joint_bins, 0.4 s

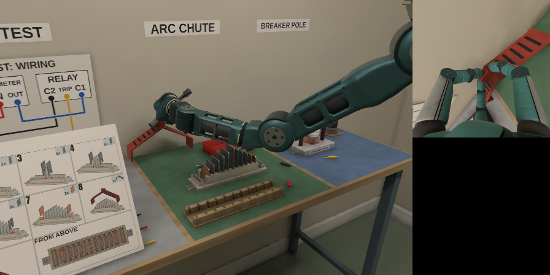R joints -14 45 53 89 37 87, 809 39 1017, 77 -32 -55, -50 22 -84, 20, tips 0 -6 145, 22 13 152, -20 12 152. Torso joints 666. Base. Camera 41 744 1361, 57 -73 -38, -79 -62 -1

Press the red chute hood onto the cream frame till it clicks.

122 83 227 179 140 51 9 128 128 128 128 128 128 128 128 128 128 128 128 128
